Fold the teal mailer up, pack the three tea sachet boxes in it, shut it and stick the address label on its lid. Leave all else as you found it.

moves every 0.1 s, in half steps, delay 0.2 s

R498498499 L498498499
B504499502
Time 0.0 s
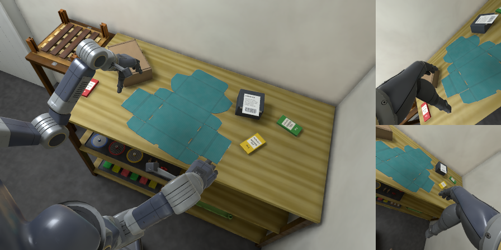C558 R518696323500600500553500585096t515488623i521606624m504606625r487607622l472604602e468708290 L459692420500600500447500415096t515512623i521394624m504394625r487393622l472396602e400694362

B513495506
B526491512
B537487518
B544485522
B546484523
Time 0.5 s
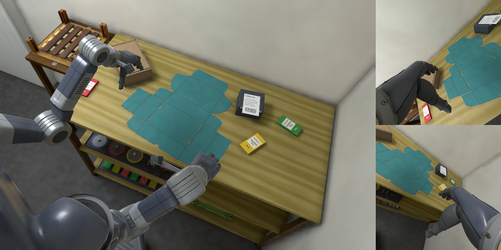C558 R524695333500600500550500586096t515488623i521606624m504606625r487607622l472604602e476708299 L461692427500600500450500413096t515512623i521394624m504394625r487393622l472396602e406693369

B545484522
B539486519
B530490515
B518494509
hold
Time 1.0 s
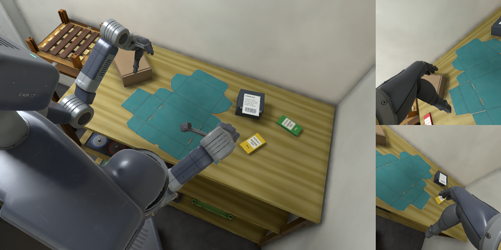C558 R540696359499600500543501590096t515488623i521606624m504606625r487607622l472604602e492708320 L470693448499600500457499410096t515512623i521394624m504394625r487393622l472396602e417694384

hold
hold
hold
hold
hold
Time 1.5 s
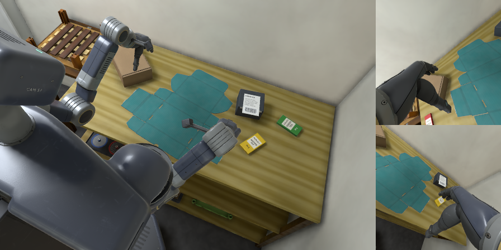C558 R539695359500600500543500590096t515488623i521606624m504606625r487607622l472604602e493708321 L469692448500600500457500410096t515512623i521394624m504394625r487393622l472396602e418694385

hold
hold
hold
hold
R506498518496494499500 L493500505500508503500
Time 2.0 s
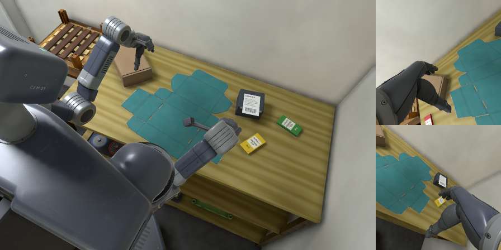C558 R540695360500600500543500590096t515488623i521606624m504606625r487607622l472604602e493708321 L469692449500600500457500410096t515512623i521394624m504394625r487393622l472396602e418694385

R518500541494488498500 L491504514498520506500
R528500563490484497500 L485506521497530510500
R535500576485480496500 L480506525496536515500
R537498583485476496500 L480506525496540515500
R537498583487476494500 L480506525496542515500
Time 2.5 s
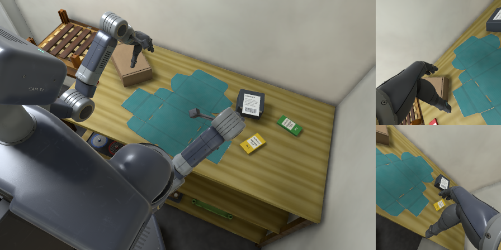C558 R546696373502600492532507595096t515488623i521606624m504606625r487607622l472604602e499703331 L466693453492600499440494420096t515512623i521394624m504394625r487393622l472396602e416691390

R537498583487476494500 L477506525496542515500
R536498579487478494500 L478504523496540515500
R530498564490482497500 L483504517497532510500
R521500546493486496500 L487504513498524509500
R509500523
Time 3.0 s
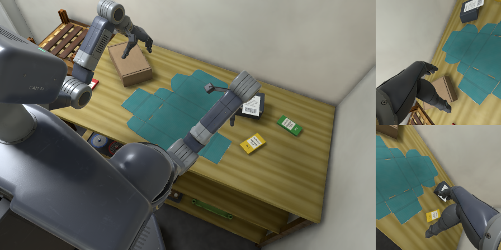C558 R556696394508597479512520597096t515488623i521606624m504606625r487607622l472604602e509692344 L461695460478598500417481448096t515512623i521394624m504394625r487393622l472396602e414684397

hold
hold
hold
hold
hold
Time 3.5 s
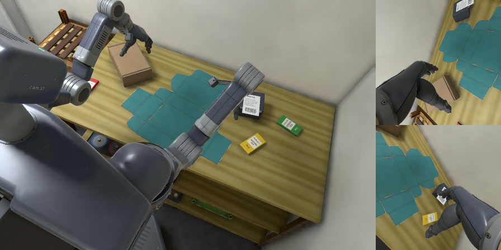C558 R558696397510597478509521597096t515488623i521606624m504606625r487607622l472604602e510690346 L460696461476597501415479452096t515512623i521394624m504394625r487393622l472396602e414683398

R498502499 L498502499
R500510497e497510503 L498510499e500508503
R498522496e499522504 L497522497e500522503
R498532499e500534503 L498534499e502534501
R498542499e500540500 L498544499e500540500
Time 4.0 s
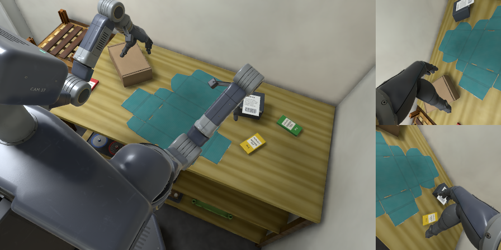C558 R558699397510597478509521597096t515488623i521606624m504606625r487607622l472604602e510693346 L460699461476597501415479452096t515512623i521394624m504394625r487393622l472396602e414686398

R498550499e497544497 L500550497e498544499
R498546499e498542499 L498544499e500540500
R498538499e502538501 L497538497e502538501
R498536496e502538501 L498538496e502538501
R498540496e500540500 L500540497e502538501
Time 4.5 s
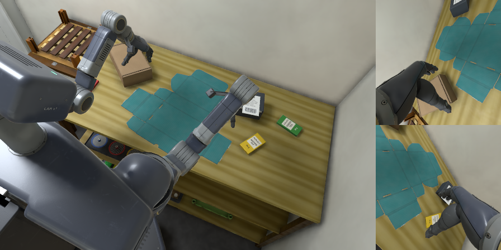C558 R558711397510597478509521597096t515488623i521606624m504606625r487607622l472604602e509705345 L460711461476597501415479452096t515512623i521394624m504394625r487393622l472396602e413698398

R498540499e500540500 L498540499e502538501
R498536499e500538503 L498536499e502536504
R498538499e502538501 L498538499e502538501
R498540499e502538501 L498538499e502538501
R500538497e502538501 L498538496e502538501
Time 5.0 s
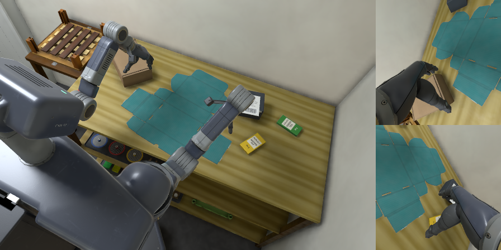C558 R558722397510597478509521597096t515488623i521606624m504606625r487607622l472604602e509716345 L460722461476597501415479452096t515512623i521394624m504394625r487393622l472396602e413709398

R500536497e500538503 L498536496e500536503
R498536499e500538503 L498536499e500536503
R498536499e502538501 L498536499e500536503
R498532499e503536503 L498532499e503534503
R498522499e505530507 L498522499e503528505
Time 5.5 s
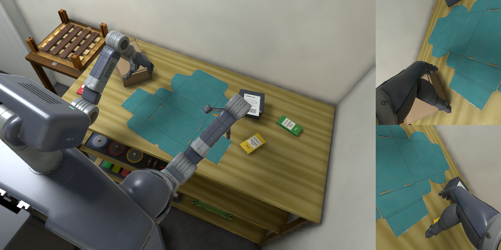C558 R558733397510597478509521597096t515488623i521606624m504606625r487607622l472604602e509727345 L460733461476597501415479452096t515512623i521394624m504394625r487393622l472396602e413720398

R498510499 L498510499
hold
hold
hold
hold
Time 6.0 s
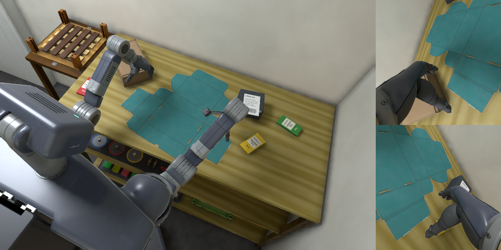C558 R558736397510597478509521597096t515488623i521606624m504606625r487607622l472604602e510731346 L460736461476597501415479452096t515512623i521394624m504394625r487393622l472396602e414724399

R498510499 L501512498
R498522499 L501524498500502500500
R501536498 L501536498
R503546500 L501546498
R503550500 L501550498
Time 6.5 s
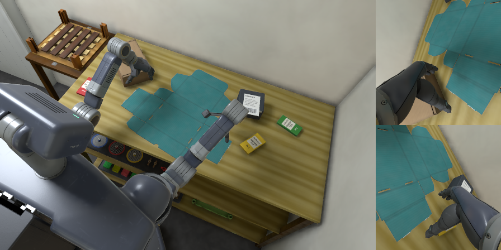C558 R558741397510597478509521597096t515488623i521606624m504606625r487607622l472604602e509733344 L460741461476597501414479453096t515512623i521394624m504394625r487393622l472396602e413726397

R501548498 L503548497
R501538498 L501538498
R500526500 L500528497
R498514499500498500500 L498514499
hold
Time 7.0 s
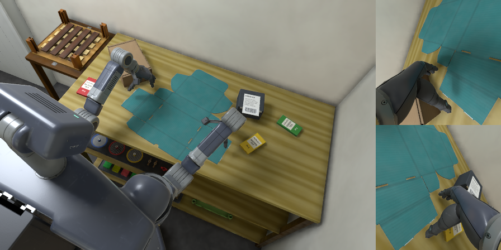C558 R559752397510597478509521597096t515488623i521606624m504606625r487607622l472604602e506737340 L461752461476597501414479453096t515512623i521394624m504394625r487393622l472396602e412730393

hold
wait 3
R498496499 L500496497
hold
L498498499
hold
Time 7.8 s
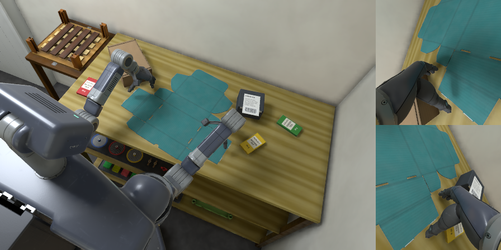C558 R559753397510597478508521597096t515488623i521606624m504606625r487607622l472604602e506737340 L461753461476597501414479453096t515512623i521394624m504394625r487393622l472396602e412730393

hold
R498502499 L498502499
R498506499 L500506497
R498510499 L498508496
R500510497 L498510499
R500510497 L498510499
R498510499 L498510499
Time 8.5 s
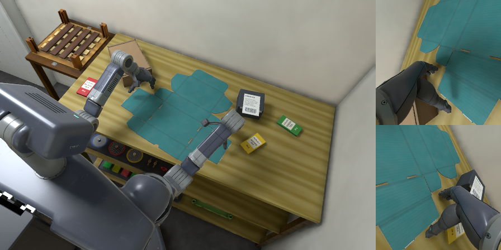C558 R559754397510597478508521597096t515488623i521606624m504606625r487607622l472604602e506738339 L461755461476597501414479453096t515512623i521394624m504394625r487393622l472396602e411731393

R498510499 L498510499
R497510497 L498510499
R498510499 L498510499
R498514499 L497514497
R498498499 L498498499
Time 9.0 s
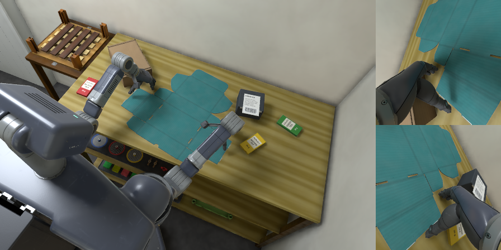C558 R559757397511597479508520598096t515488623i521606624m504606625r487607622l472604602e505738338 L461757461477597502414480453096t515512623i521394624m504394625r487393622l472396602e411732392

hold
hold
hold
L498500496500500500500
R500500497m500501500
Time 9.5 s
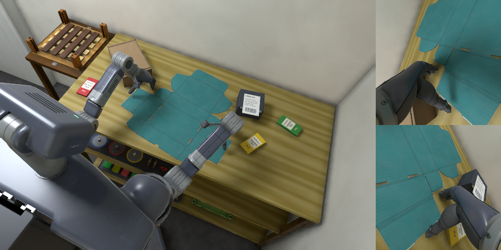C558 R558756398510597479508521598096t515488623i521606624m504606625r487607622l472604602e505738338 L461757461476597501414479453096t515512623i521394624m504394625r487393622l472396602e411731392

R498500496 L498500496
R495500496 L498500493
R491502495 L499500489
R487502494 L500502484
R485502493m501499501 L501502483
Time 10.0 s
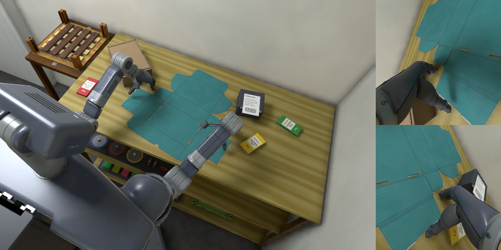C558 R558756397511597479508521598096t515488623i521606624m503608625r487607622l472604602e505739338 L461757460477597501414480453096t515512623i521394624m504393625r487393622l472396602e411732391

R482504493 L500502482
R484504494m501498501 L500502484m501501501
R487504494 L500502487
R489504494m502497501 L497504487m502501501
R489504494499498502500 L490504484497498500500
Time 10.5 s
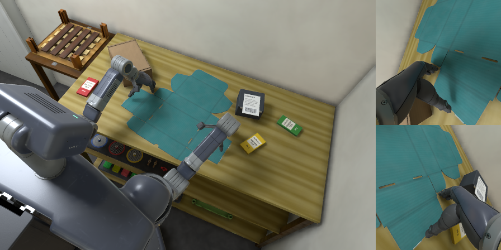C558 R554756396511597479509520598096t515488623i521606624m503608625r487607622l472604602e503740336 L461757456477597502414480453096t515512623i521394624m503393625r487393622l472396602e410734389

R488504493497496500500m503497501 L482504477496496502500m502502500
R486504488497494500500 L475504471497494503500
R483504486497492500500m503497500 L470504464497494503500
R482504487497492503500 L468504463499492502500m501504501
R482504487497492503500 L468504463499492502500
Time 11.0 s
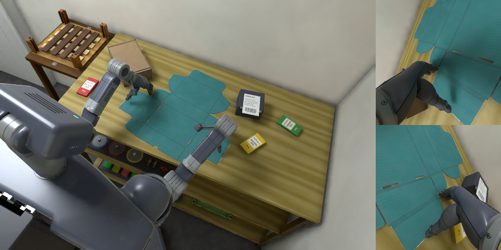C558 R552757394512597480505520598096t515488623i521606624m504607625r487607622l472604602e501742334 L457757450477597500416480449096t515512623i521394624m504392625r487393622l472396602e407738384

R482504487497492500500 L468502463497492503500
R482504487497492500500m501498501 L470502464496492502500
R482504487496492502500m500499501 L470504464496492502500m500503501
R483504489496492502500i501500500 L471504466497494503500
R486504491497492500500 L476504472497496503500
